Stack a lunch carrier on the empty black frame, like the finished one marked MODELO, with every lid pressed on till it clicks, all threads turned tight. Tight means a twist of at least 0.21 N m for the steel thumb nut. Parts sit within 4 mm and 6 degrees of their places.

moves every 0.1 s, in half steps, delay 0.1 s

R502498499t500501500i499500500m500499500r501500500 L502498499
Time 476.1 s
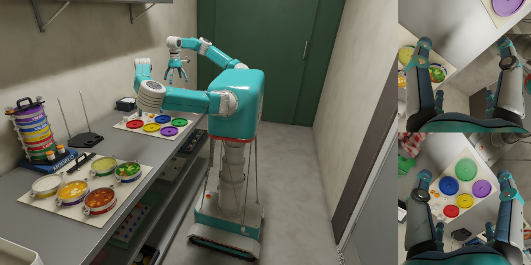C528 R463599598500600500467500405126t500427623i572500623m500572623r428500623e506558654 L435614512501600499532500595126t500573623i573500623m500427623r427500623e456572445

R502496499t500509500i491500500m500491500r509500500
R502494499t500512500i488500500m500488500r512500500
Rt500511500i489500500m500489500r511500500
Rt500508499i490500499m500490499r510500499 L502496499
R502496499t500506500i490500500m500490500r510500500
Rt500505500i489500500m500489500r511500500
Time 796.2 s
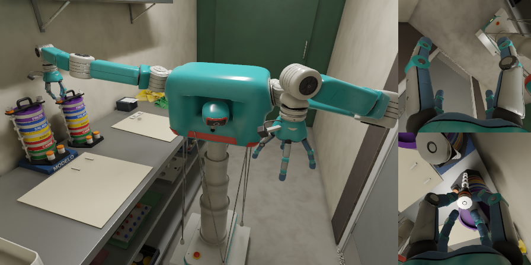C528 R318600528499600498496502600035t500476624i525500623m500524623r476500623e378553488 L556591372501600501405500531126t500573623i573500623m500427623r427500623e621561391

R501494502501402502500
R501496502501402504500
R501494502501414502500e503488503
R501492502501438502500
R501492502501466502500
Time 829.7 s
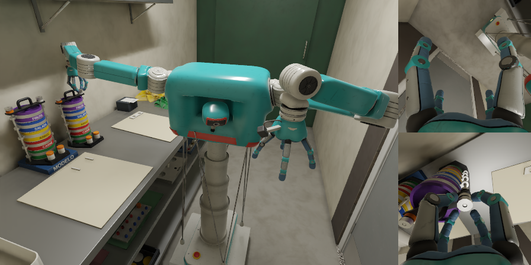C528 R330602561501600498597500523035t500476623i524500623m500524623r476500623e376558507 L556591372501600501405500531126t500573623i573500623m500427623r427500623e621561391

R501498502501396502500
R501498502499396502500
R501498502499394502500
R501498502499394502500
R501498502499394502500
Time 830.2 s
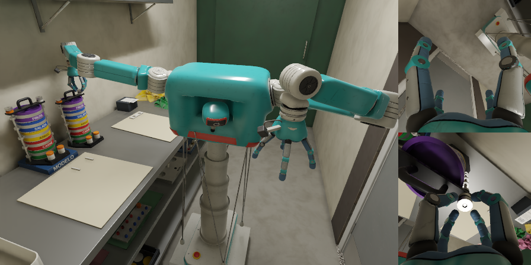C528 R330602561501600498534501594035t500476623i524500623m500524623r476500623e376558507 L556591372501600501405500531126t500573623i573500623m500427623r427500623e621561391

R501498502501394504500
R501498502501396504500
R500498500501396502500
R501498502499396502500e503488503
R501498502499396502500
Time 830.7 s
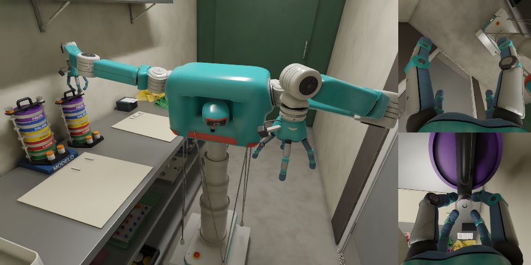C528 R330602561500600498441501580035t500476623i524500623m500524623r476500623e376556507 L556591372501600501405500531126t500573623i573500623m500427623r427500623e621561391

R501496502501394502500
R501498502501394502500
R500498500501396502500
R500498500501396502500
R500498500501394502500
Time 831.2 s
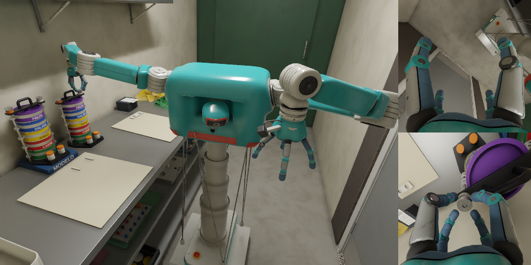C528 R330602561500600499401500485035t500476623i524500623m500524623r476500623e376555507 L556591372501600501405500531126t500573623i573500623m500427623r427500623e621561391

R501498502499394502500
R501498502499396502500
R500498500501396502500e502490499
R500498500501394502500
R500498500501396502500
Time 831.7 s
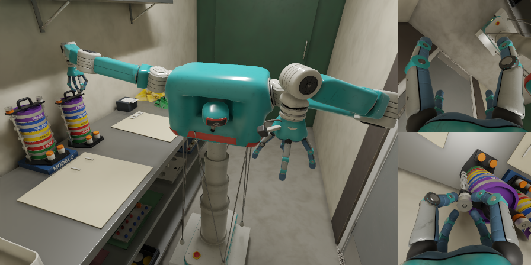C528 R330602561501600498449499414035t500476623i524500623m500524623r476500623e377553507 L556591372501600501405500531126t500573623i573500623m500427623r427500623e621561391

R501498502501396502500
R500498500501394502500
R500498500501408502500
R500500500501434502500
R501502502500462500500
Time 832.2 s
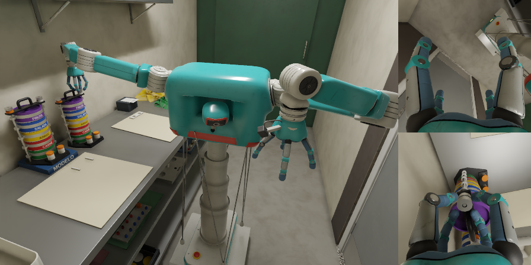C528 R330602561501600499531499405035t500476623i524500623m500524623r476500623e377552507 L556591372501600501405500531126t500573623i573500623m500427623r427500623e621561391

R501502502500484500500
hold
hold
Rt500507500i493500500m500493500r507500500
Rt500505500i496500500m500496500r504500500
Rt500506498i491500497m500492497r508500497
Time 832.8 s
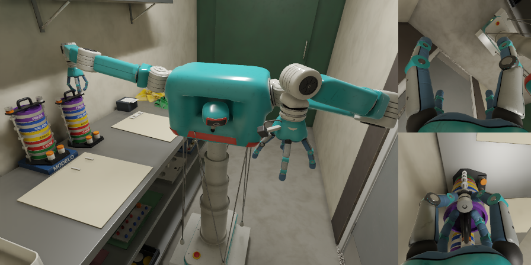C528 R330603561501600499538499408030t500479623i522500623m500522623r478500623e377552507 L556591372501600501405500531126t500573623i573500623m500427623r427500623e621561391

Rt500502500i495500500m500495500r505500500
Rt500500501i499500500m500500501
Rt500504498i494500497m500495498r505500498
Rt500510495i486500493m500487493r512500493
Rt500512494i483500491m500484491r515500491
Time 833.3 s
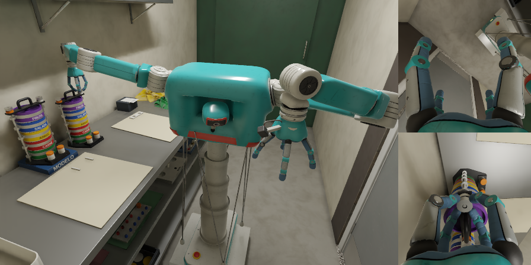C528 R330603561501600499538499408023t500482623i519500623m500519623r482500623e377552507 L556591372501600501405500531126t500573623i573500623m500427623r427500623e621561391

Rt500509496i486500494m500488494r511500494
Ri487500494r511500495
hold
hold
R500496500498514501500
R500496500500536500500
